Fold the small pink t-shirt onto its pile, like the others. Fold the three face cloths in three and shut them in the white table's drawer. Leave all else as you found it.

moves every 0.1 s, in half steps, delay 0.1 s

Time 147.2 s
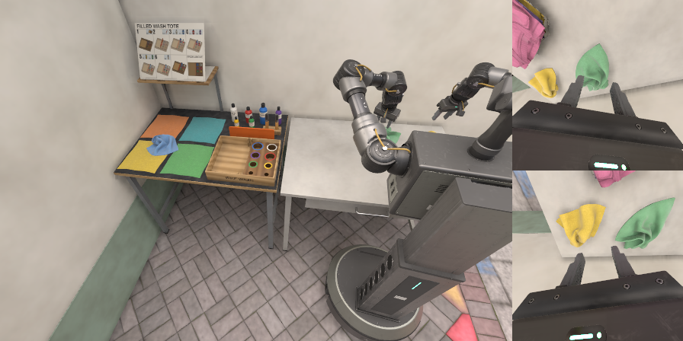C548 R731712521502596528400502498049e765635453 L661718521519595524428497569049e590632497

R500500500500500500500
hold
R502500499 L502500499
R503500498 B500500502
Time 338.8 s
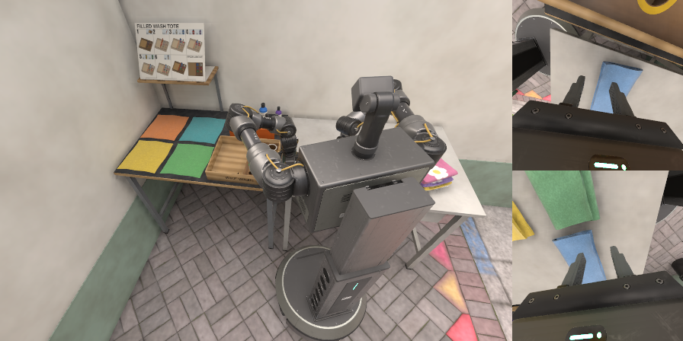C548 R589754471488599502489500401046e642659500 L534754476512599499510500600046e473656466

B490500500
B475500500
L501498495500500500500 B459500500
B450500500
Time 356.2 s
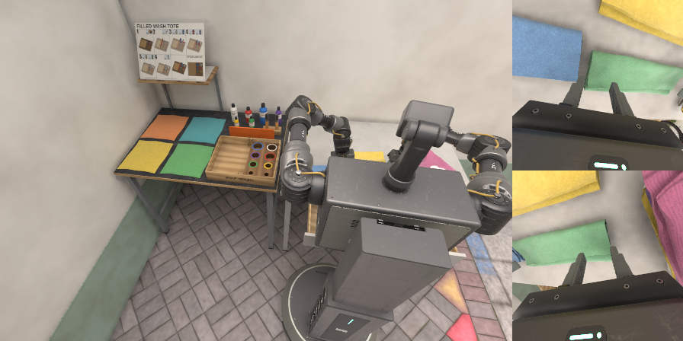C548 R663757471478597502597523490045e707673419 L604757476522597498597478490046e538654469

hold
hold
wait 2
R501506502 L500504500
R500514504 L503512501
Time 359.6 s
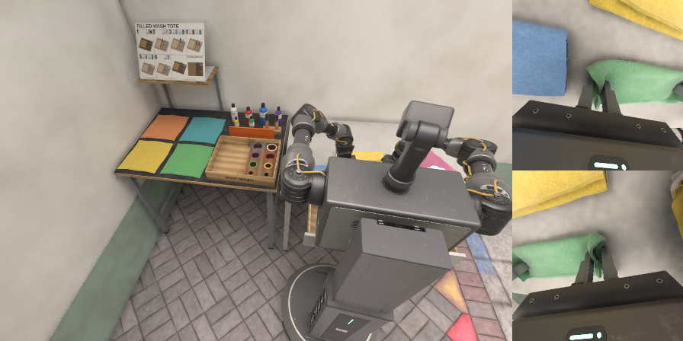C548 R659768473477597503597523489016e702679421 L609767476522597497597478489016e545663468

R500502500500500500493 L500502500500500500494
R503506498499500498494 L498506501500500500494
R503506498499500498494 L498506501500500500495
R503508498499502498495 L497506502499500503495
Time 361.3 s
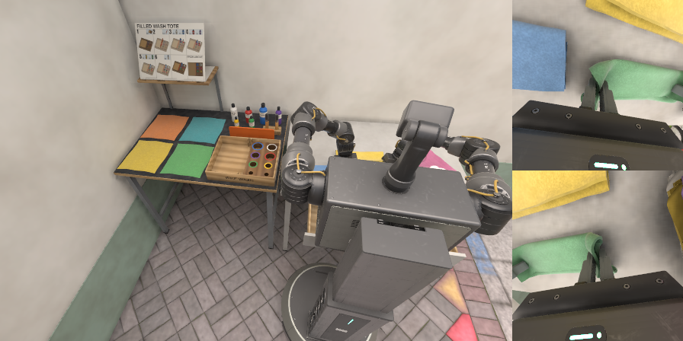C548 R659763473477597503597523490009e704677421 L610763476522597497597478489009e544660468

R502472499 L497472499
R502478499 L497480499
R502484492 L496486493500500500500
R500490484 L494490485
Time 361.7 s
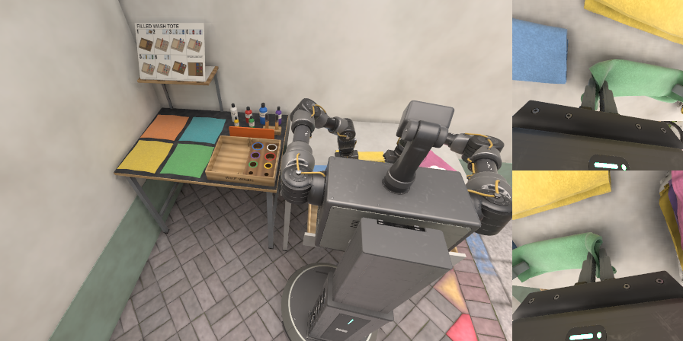C548 R659758472477597503597523490009e705674420 L610758475522597497597477489009e543656469

R498492469 L493492472e494486501
R496494454 L491494458
R493494441499502498500 L490494445
R491494433 L488496437
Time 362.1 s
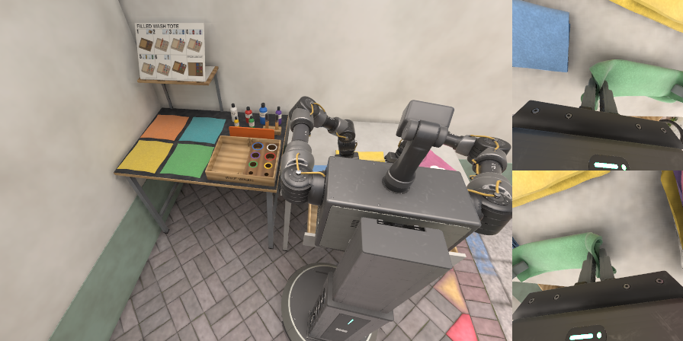C548 R658757464478597503597523489009e710675416 L608757467523597498597477489009e541654469

R490496429 L486496434500502500500
R489498427498502501500 L488498433
R489498427e529496474 L488498433
R489498427e528484476 L489500434
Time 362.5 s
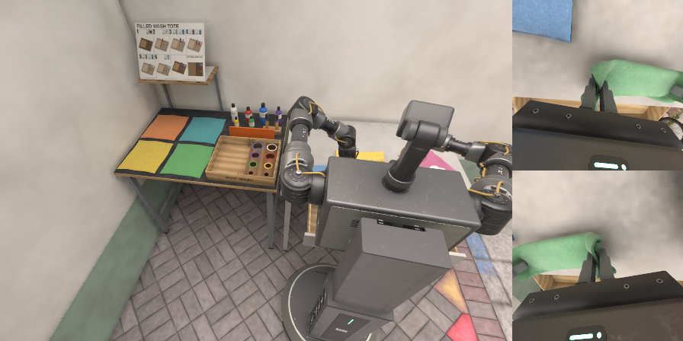C548 R655757449478597503597523488009e716676410 L606756453523597498597477488009e540655469

R489498432e523488479 L486500438501502502500
R488500430498502501500e518498480 L486502438
R487504428 L485504437500502500500
R487506424499502498500 L485506432e523506496
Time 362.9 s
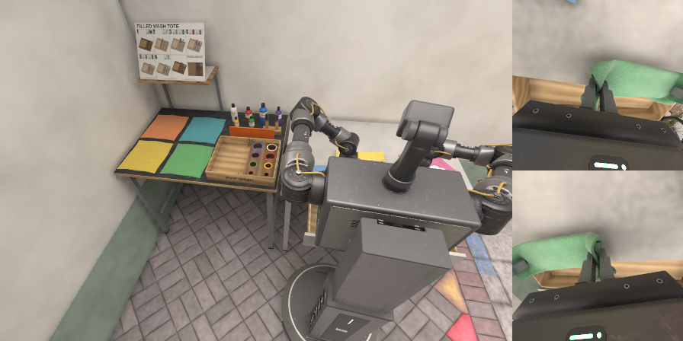C548 R652757435477597503596523487009e720675406 L604757440523597498597477487009e543656469

R485508425499502498500 L483506433498502501500
R486508427500502500500 L483508436
R486510429 L483510436
R486510434500502500500 L483512440500502500500
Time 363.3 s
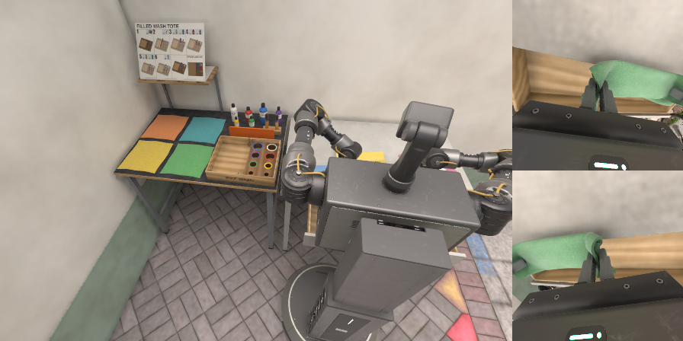C548 R649759420477597503596523487009e722679403 L600758427523597497596477487009e548658467

R487512440 L486512445500504500500
R490514445 L487514452
R492518451500504500500 L488518456
R492522456 L491522461
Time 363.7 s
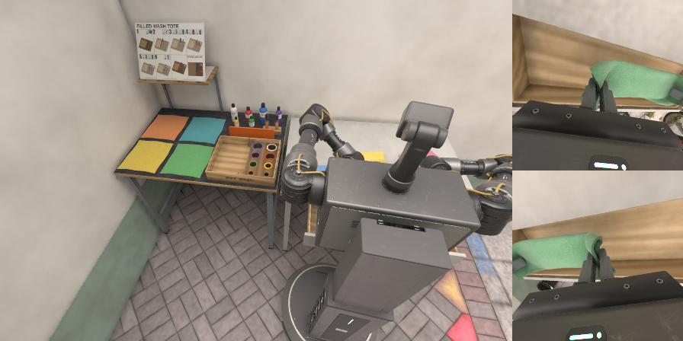C548 R647762409477597504596523485009e722684401 L598761416523597497596477485009e554664465

R491528458 L490528464501502502500
R493534460499502498500 L490534464501504502500e528534488
R496536465 L490536468e519538489
R496532470 L492532475500502500500e512536488
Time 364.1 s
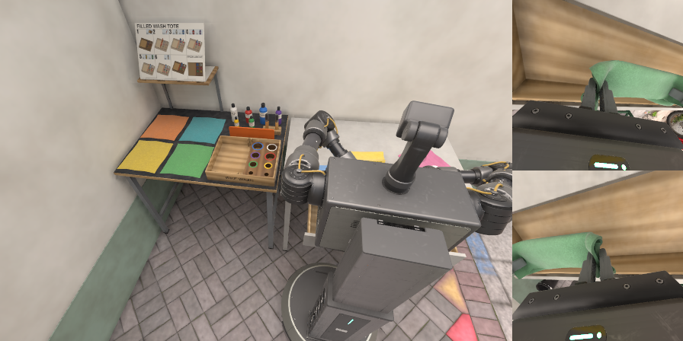C548 R645768401478597504596523484009e721691399 L596768409522597496596477484009e559671463

R497526479500502500500 L493526481
R498518485 L496518489
L498510497
hold
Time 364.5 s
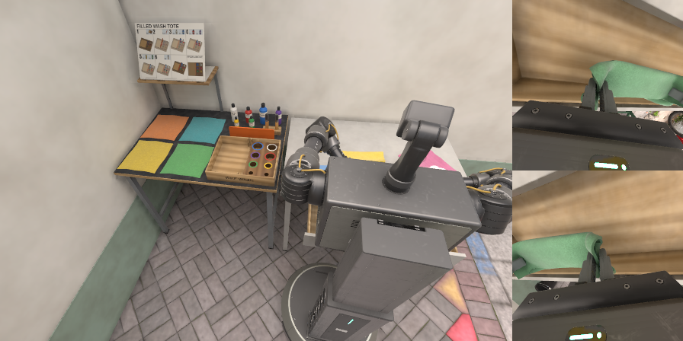C548 R644772397477597504596523484009e720695396 L596772406523597496596477483009e560676461

hold
L498500501
R503502501
R503506501 L498504501
R503512501 L499512503
R501520502 L499522503
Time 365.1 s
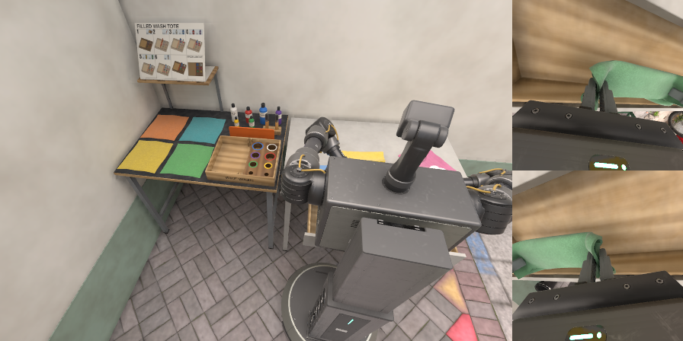C548 R644773397477597504596523484009e720696395 L596773406523597496596477483009e560677461

R502528503e501512490 L498528504
R502536503 L499536505e476542498
R504540502 L499540505e463556497
R504542502500502500500 L499544505e466554494
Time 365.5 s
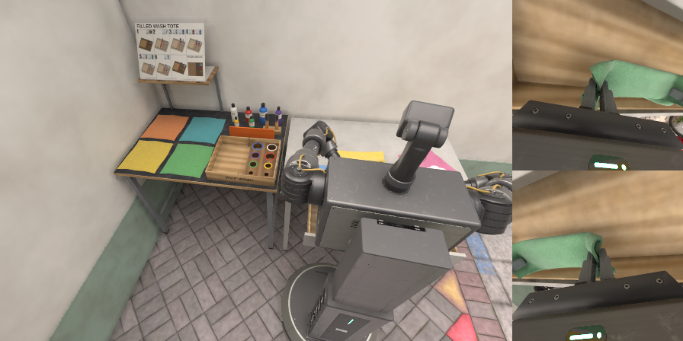C548 R644779398478597504596523484009e721700392 L596779406522597496596477483009e555685461

R502542503 L498544504e475542494
R501542502 L499542503e481536492
R503540501 L499538503e473542490
R503536501 L498536504e465548488
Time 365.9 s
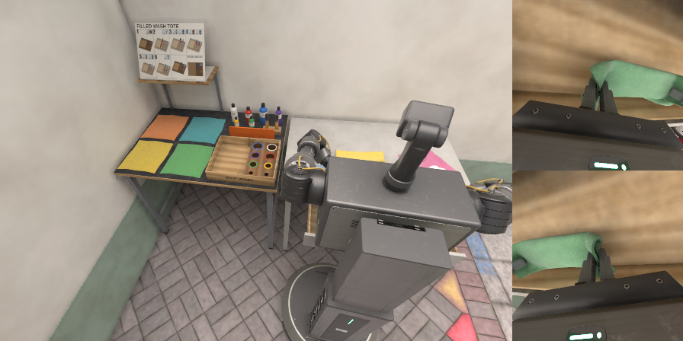C548 R644788398477597504596523484009e720705388 L596788407522597496596477483009e550694459

R503534501 L497536502e471542490
R503534501 L497536502e480532491
R503532501 L498532501e488524491
R503524501 L499524503
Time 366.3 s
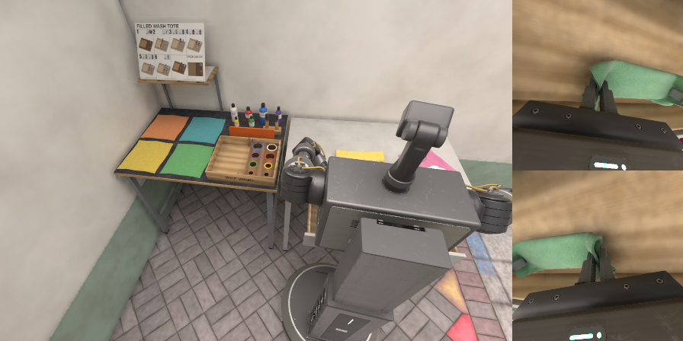C548 R644795398477597504596523483009e719708385 L596795407523597496596477484009e546701457

R503518501 L499518503
L498510504
R503504501 L498504504
hold
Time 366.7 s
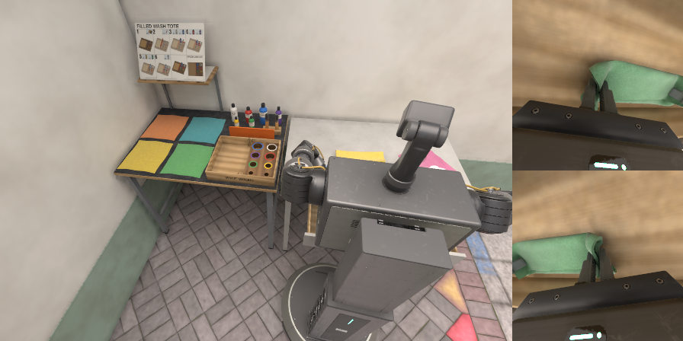C548 R644798398477597504596523483009e719709384 L596798407523597496596477483009e545703456

hold
R505502501498500497510 L495502503500502504510
R507500500499500494519 L493500504501502506519
R512500500499502494500 L489500504501500506500
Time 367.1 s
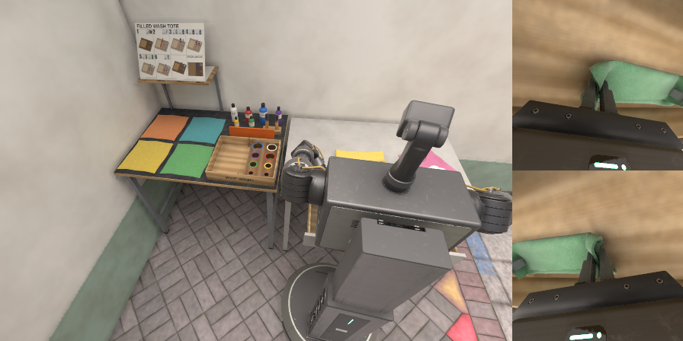C548 R645798398478598504596522484009e719709385 L595798407522598496596478483009e546703456

R513500499499502494522 L489500504501500506520
R513500499498500492500 L489498504502500508500
R512498497499500491512 L488498503502500508512
R512498497499500491500 L488498503501500509500
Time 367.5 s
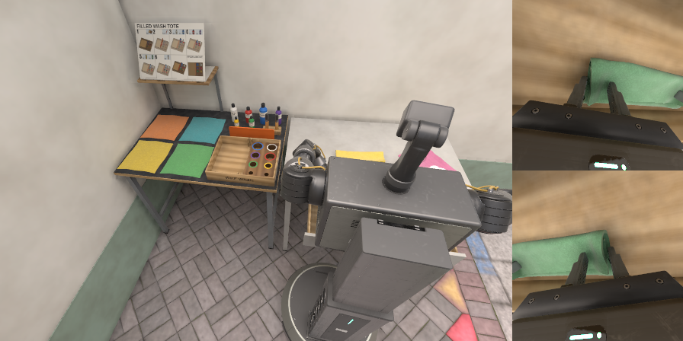C548 R647798398483599503597517483044e718708387 L593797407517599497597483483045e548702456

R512498497498500492506 L486498504501500509506
R512498500498500492500 L489498502501500506500
R509496499499500494500 L491498501501500506500
R503492498 L494494501
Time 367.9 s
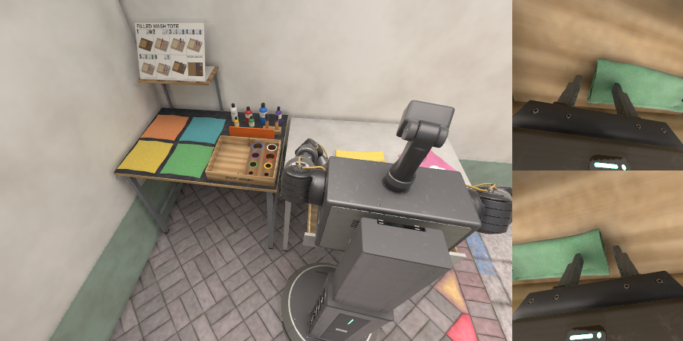C548 R650797397489599502598511482056e717708389 L590797408512599498598488483056e550701456

R502488499 L497488499
R502482499 L497482499
R503476501 L498476501
R500464500 L500462500
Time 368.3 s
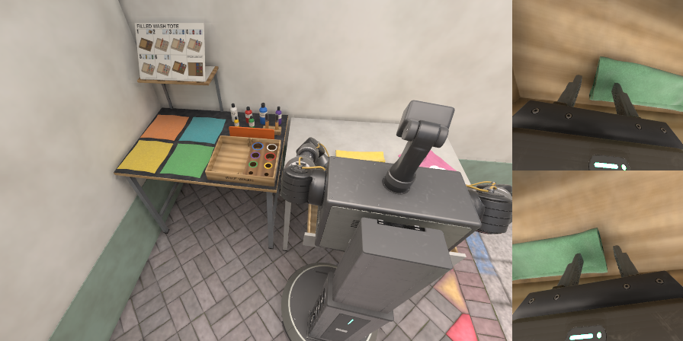C548 R650794397489599502598511483056e717706391 L589794408510599498598490483056e551698457

R500454500 L502452499499500498500
R500452500501500502500 L500452500
R500458500 L498460501499500498500
R499476498 L500476500
